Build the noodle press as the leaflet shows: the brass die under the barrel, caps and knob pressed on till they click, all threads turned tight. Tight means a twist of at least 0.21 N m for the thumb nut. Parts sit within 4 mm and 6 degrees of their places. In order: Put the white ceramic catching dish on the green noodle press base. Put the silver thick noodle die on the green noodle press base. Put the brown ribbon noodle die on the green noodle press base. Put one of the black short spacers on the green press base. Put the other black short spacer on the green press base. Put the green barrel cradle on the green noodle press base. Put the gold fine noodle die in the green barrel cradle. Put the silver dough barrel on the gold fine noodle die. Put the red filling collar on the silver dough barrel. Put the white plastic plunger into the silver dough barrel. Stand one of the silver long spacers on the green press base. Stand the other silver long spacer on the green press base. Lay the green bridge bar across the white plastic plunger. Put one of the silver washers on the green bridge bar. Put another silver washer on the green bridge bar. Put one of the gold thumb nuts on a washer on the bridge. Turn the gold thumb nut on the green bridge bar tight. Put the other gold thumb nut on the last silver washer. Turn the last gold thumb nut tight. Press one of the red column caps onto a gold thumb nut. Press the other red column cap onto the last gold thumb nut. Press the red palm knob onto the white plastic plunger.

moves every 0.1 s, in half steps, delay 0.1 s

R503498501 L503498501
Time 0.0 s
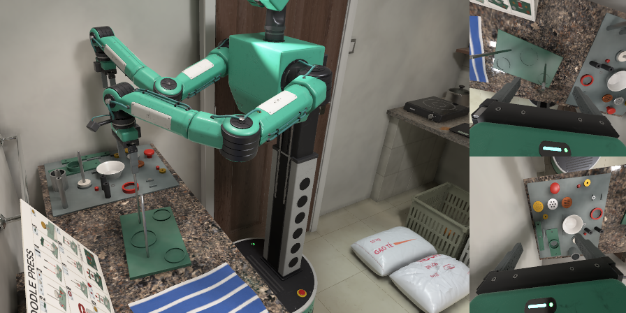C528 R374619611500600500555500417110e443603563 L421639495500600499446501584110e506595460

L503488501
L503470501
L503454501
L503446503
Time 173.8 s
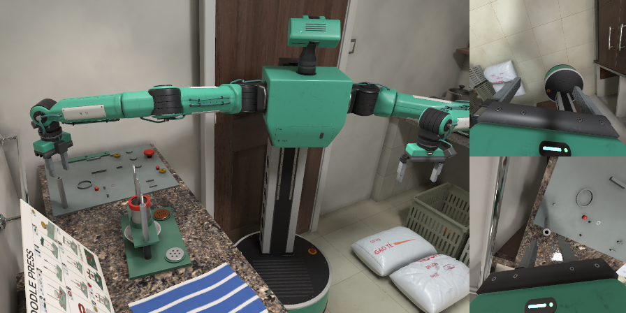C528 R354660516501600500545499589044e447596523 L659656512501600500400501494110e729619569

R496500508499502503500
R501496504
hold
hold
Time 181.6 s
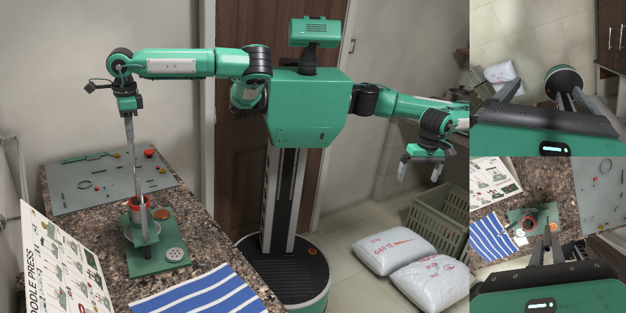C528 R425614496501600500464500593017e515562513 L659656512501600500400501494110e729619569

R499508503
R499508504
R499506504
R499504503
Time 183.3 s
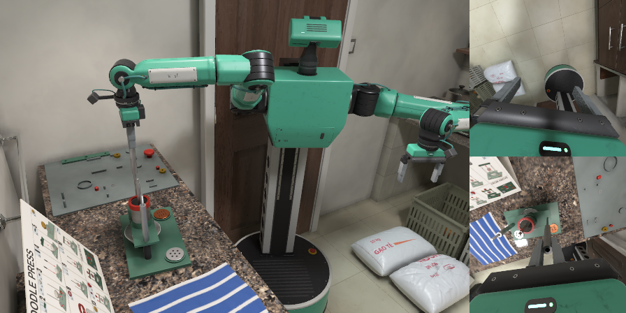C528 R425622496500600500464500593017e516565511 L659657512501600500400501494110e729619569

R497494505
hold
hold
R501504502
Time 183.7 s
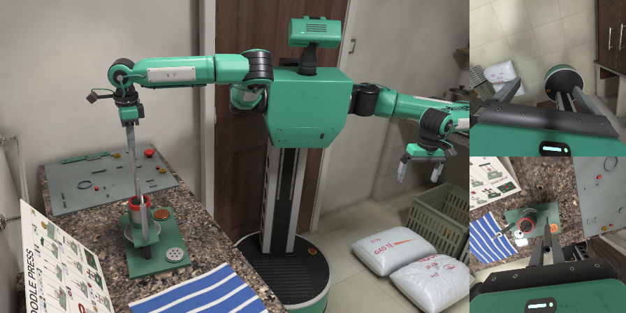C528 R425621496501600500464501593017e515565511 L659656512501600500400501494110e729619569

R500512500
R500510500
hold
hold
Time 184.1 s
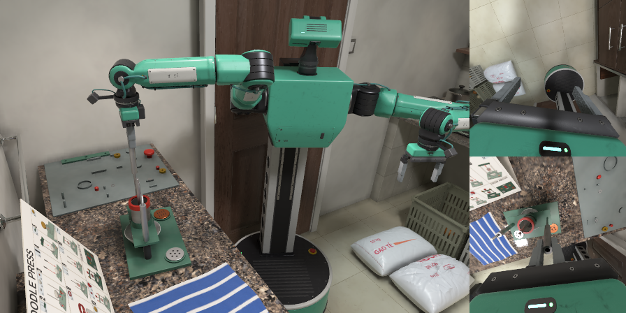C528 R425622496500600500464500593017e516565511 L659656512501600500400501494110e729619569

hold
R497502499
R497494497
hold
hold
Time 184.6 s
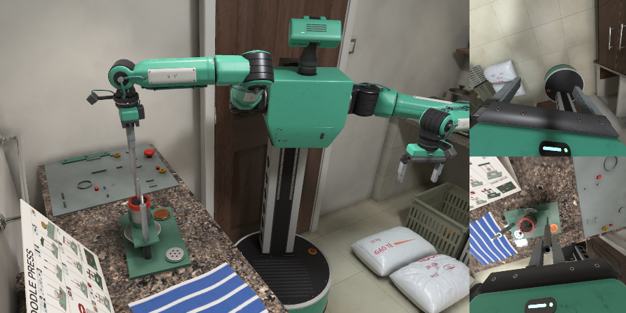C528 R425621495501600501464500593017e515565511 L659657512501600500400501494110e729619569

hold
hold
R501506502
R501512502
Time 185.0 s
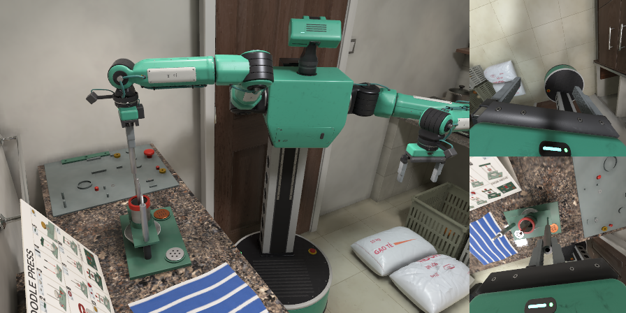C528 R425621495501600500464500593016e515565511 L659656512501600500400501494110e729619569

R499510503
hold
hold
hold
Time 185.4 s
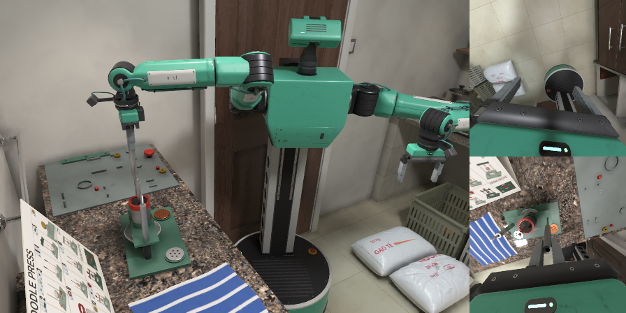C528 R425623495501600501464500593016e515566510 L659656512501600500400501494110e729619569

R501508502
R501524502
R499544503
R499558503
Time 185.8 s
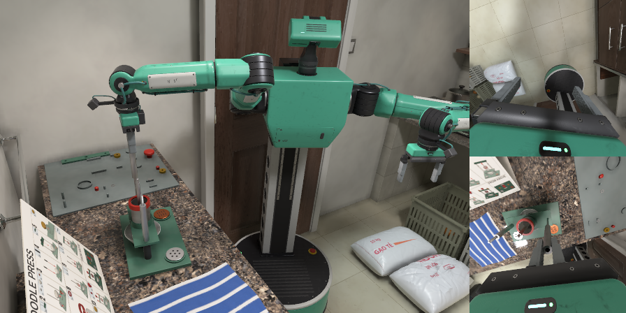C528 R425627496501600500464500593016e516567510 L659656512501600500400501494110e729619569

R499568503
R501574502
R501572502
R501568502
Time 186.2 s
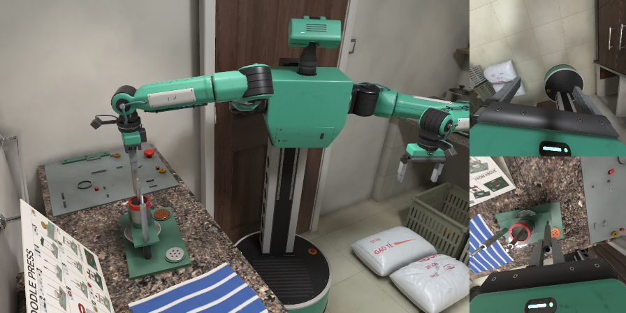C528 R425642496501600500464500593016e515573506 L659656512501600500400501494110e729619569

R499558503
R499542503
R501524502
R501510502
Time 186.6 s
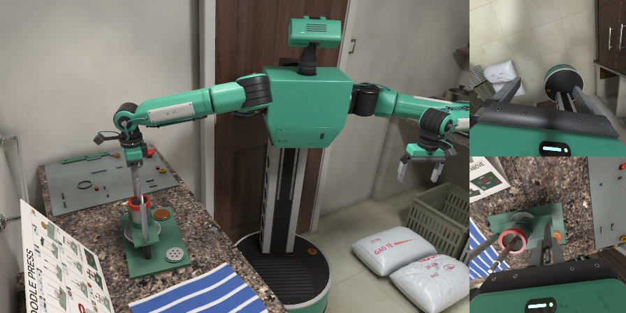C528 R425654496501600500464500593016e514579504 L659657512501600500400501494110e729619569

hold
R499498503500500500500
hold
R499498503500500500518
hold
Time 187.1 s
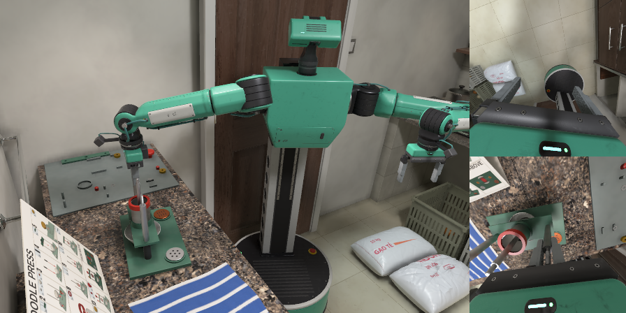C528 R425655496501600500464500593016e514580503 L659657512501600500400501494110e729619569

hold
hold
R501490502
R501470502
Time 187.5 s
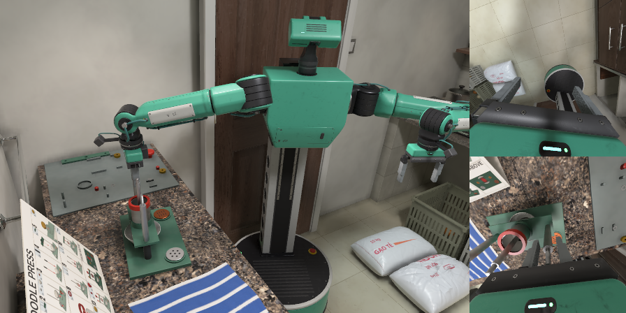C528 R425654495501600500464500593034e514580504 L659657512501600500400501494110e729619569

R499448503
R497428505
R489418512498506501500
R474414525496514501500
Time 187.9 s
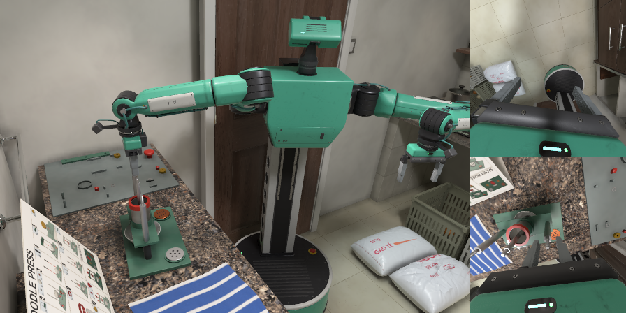C528 R425642496500600500465500594034e515576505 L659657512501600500400501494110e729619569

R458430538493522504500
R445462551491530505500
R438496557491534505500e454490506
R437518560492534507500
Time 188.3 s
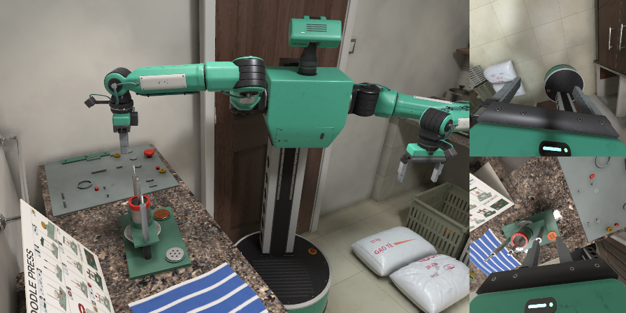C528 R415630505497600495483505598034e510569509 L659657512501600500400501494110e729619569

R437530560490534507500
R437534560490534509500
R436536562492534509500
R436538564493534511500
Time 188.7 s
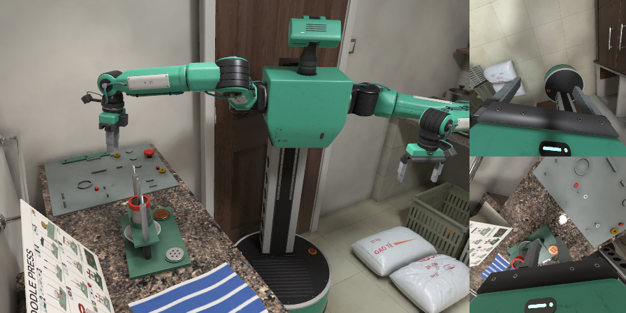C528 R401637517489599489508512599034e499570509 L659656512501600500400501494110e729619569

R436538562493534511500
R436536562495532510500
R436536564495534512500
R436536564495534512500
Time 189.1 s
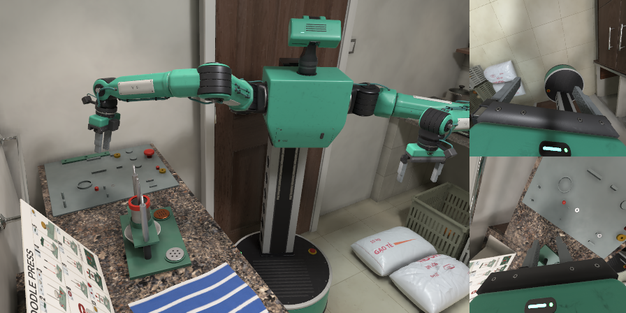C528 R385646532478597489535519592034e483576510 L659656512501600500400501494110e729619569

R436538564495534512500
R434538565497534511500
R435536567498534513500
R436536568498534513500
